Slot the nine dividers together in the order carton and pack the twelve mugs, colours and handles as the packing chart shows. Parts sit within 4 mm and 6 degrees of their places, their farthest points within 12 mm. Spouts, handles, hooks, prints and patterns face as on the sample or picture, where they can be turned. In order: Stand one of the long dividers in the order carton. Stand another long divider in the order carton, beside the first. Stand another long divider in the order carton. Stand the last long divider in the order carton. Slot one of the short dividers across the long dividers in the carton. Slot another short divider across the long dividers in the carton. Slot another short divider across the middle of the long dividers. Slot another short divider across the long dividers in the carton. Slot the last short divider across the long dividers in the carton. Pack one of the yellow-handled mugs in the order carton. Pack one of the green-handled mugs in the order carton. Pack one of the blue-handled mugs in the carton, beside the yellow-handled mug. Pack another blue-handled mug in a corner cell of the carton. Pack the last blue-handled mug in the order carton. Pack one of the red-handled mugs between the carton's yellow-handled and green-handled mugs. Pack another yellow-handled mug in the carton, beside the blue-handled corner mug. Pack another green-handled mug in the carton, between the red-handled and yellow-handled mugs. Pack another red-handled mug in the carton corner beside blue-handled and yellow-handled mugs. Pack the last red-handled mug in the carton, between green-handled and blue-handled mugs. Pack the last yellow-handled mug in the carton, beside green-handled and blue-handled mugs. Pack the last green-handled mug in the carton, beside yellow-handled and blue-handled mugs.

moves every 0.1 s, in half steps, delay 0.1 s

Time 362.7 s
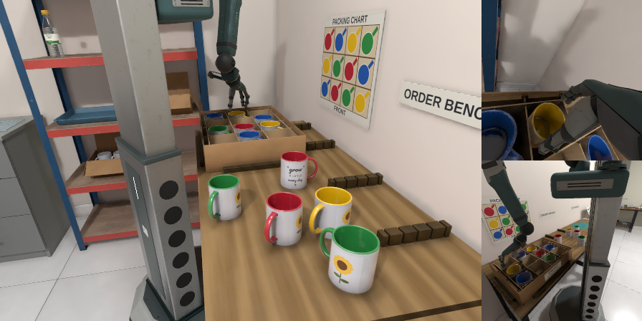C525 R492580577490599508560500580092t515493624i522600625m504600625e491442563

R500478500
hold
hold
B499500499
B492500495
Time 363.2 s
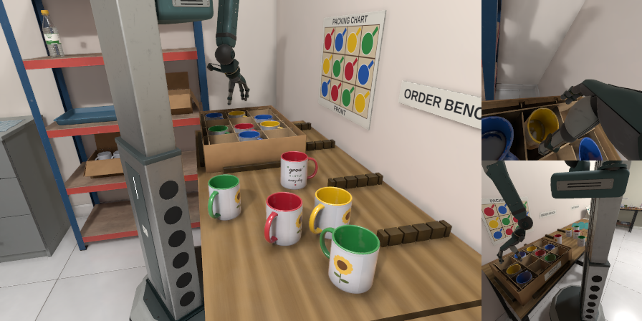C525 R492574577490599507560500580092t515493624i522600625m504600625e491436563

B479500488
R497498498500500500500 B465501481
B453501475
B445501471
R500498497 B441501467
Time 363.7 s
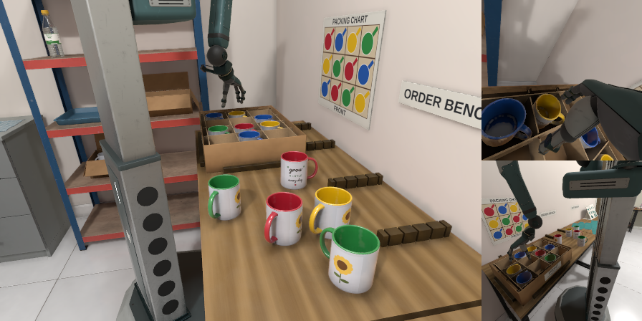C525 R485574563490599508566501576092t515493624i522600625m504600625e485436551

B442502466
B447502468
B455501474
B466501482
R502502504 B480500489
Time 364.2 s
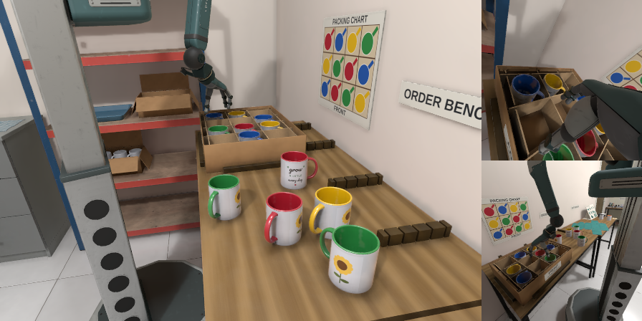C525 R471574541491599509574500567092t515493624i522600625m504600625e469436529

hold
hold
hold
hold
hold
